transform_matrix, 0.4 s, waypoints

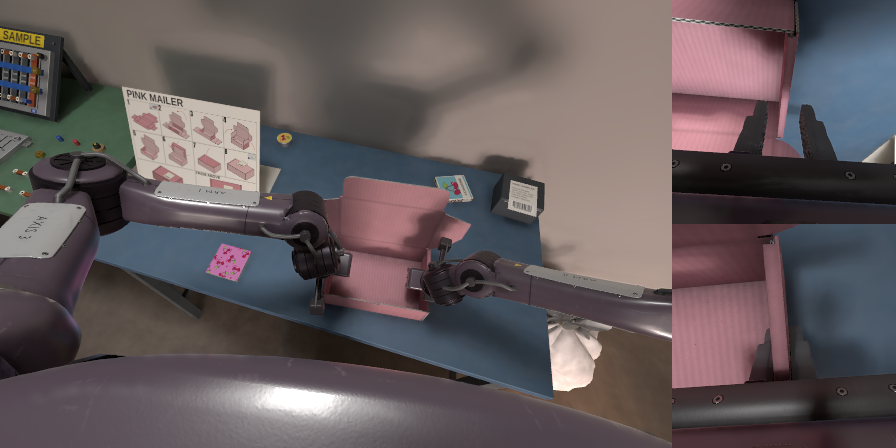R 447 -184 800, 42 -3 -91, -6 -100 1, 10. L 415 62 903, 38 -3 -93, 6 100 0, 30. Base. Head 7 57. Camera 119 8 1544, 54 7 -84, 12 -99 0
right matrix: 0.907 -0.063 0.417 0.447 -0.055 -0.998 -0.031 -0.184 0.419 0.005 -0.908 0.800; gripper: 0.010
left matrix: -0.925 0.059 0.376 0.415 0.053 0.998 -0.025 0.062 -0.377 -0.004 -0.926 0.903; gripper: 0.030
base: 0.000 0.000 0.000
head: 0.122 1.000

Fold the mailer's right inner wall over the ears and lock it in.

right matrix: 0.901 -0.064 0.429 0.452 -0.057 -0.998 -0.029 -0.182 0.430 0.002 -0.903 0.804; gripper: 0.031
left matrix: -0.949 0.091 0.302 0.422 0.087 0.996 -0.026 0.154 -0.303 0.002 -0.953 0.904; gripper: 0.070
base: 0.000 0.000 0.001
head: 0.124 1.000
